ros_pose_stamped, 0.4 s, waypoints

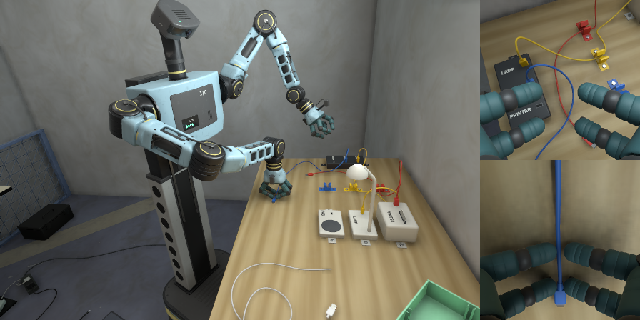R 336 142 -8, 0 -1 -100, 94 35 0, 5, tips 19 -10 109, 19 11 109, -19 11 109, -19 -11 109. L 434 419 172, 67 5 -74, 7 -100 0, 27, tips 19 22 109, 19 -22 109, -19 -22 109, -19 21 109. Base. Camera 860 -629 617, -60 67 -43, 77 62 -11
right_pose: {position: {x: 0.3359, y: 0.1416, z: -0.0076}, orientation: {x: 0.571, y: 0.821, z: -0.003, w: 0.002}}
right_gripper: {position: 0.0051}
right_thumb: {thumb_x: 0.0186, thumb_y: -0.0102, thumb_z: 0.1088}
right_index: {index_x: 0.0186, index_y: 0.0111, index_z: 0.1087}
right_middle: {middle_x: -0.0186, middle_y: 0.0108, middle_z: 0.1087}
right_ring: {ring_x: -0.0186, ring_y: -0.0109, ring_z: 0.1087}
left_pose: {position: {x: 0.4343, y: 0.4190, z: 0.1721}, orientation: {x: -0.932, y: -0.032, z: -0.362, w: 0.014}}
left_gripper: {position: 0.0272}
left_thumb: {thumb_x: 0.0186, thumb_y: 0.0215, thumb_z: 0.1087}
left_index: {index_x: 0.0186, index_y: -0.0219, index_z: 0.1089}
left_middle: {middle_x: -0.0186, middle_y: -0.0216, middle_z: 0.1090}
left_ring: {ring_x: -0.0186, ring_y: 0.0214, ring_z: 0.1088}
base: {forward: 0.0000, left: 0.0000, turn_left: 0.000}

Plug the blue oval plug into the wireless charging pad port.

right_pose: {position: {x: 0.3360, y: 0.1413, z: -0.0073}, orientation: {x: 0.571, y: 0.821, z: -0.003, w: 0.002}}
right_gripper: {position: 0.0000}
right_thumb: {thumb_x: 0.0186, thumb_y: -0.0018, thumb_z: 0.1089}
right_index: {index_x: 0.0186, index_y: 0.0032, index_z: 0.1088}
right_middle: {middle_x: -0.0186, middle_y: 0.0080, middle_z: 0.1098}
right_ring: {ring_x: -0.0186, ring_y: -0.0061, ring_z: 0.1087}
left_pose: {position: {x: 0.4343, y: 0.4188, z: 0.1722}, orientation: {x: -0.932, y: -0.032, z: -0.362, w: 0.014}}
left_thumb: {thumb_x: 0.0186, thumb_y: 0.0216, thumb_z: 0.1086}
left_index: {index_x: 0.0186, index_y: -0.0219, index_z: 0.1088}
left_middle: {middle_x: -0.0186, middle_y: -0.0214, middle_z: 0.1089}
left_ring: {ring_x: -0.0186, ring_y: 0.0212, ring_z: 0.1087}
base: {forward: 0.0001, left: 0.0000, turn_left: 0.000}
